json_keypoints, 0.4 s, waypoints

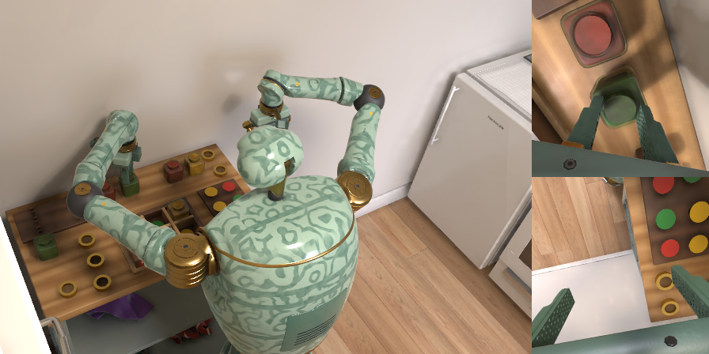R 432 -200 1065, -1 0 -100, 0 100 0, 110. L 593 195 942, 0 -1 -100, 80 -60 0, 39. Base. Camera -627 591 2238, 56 -43 -71, -52 -85 10
{"right": {"points": [432.5, -199.5, 1184.7, 431.9, -264.7, 1064.9, 431.9, -134.7, 1064.6]}, "left": {"points": [592.8, 195.9, 1061.6, 616.7, 177.6, 941.8, 569.2, 212.7, 941.5]}, "base": [0.0, 0.0, 0.000]}

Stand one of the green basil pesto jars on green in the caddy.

{"right": {"points": [431.8, -199.8, 1185.0, 431.2, -264.9, 1065.1, 431.2, -134.9, 1064.9]}, "left": {"points": [570.8, 194.1, 1129.7, 579.1, 187.5, 1009.8, 563.0, 199.3, 1009.7]}, "base": [0.1, 0.0, 0.000]}
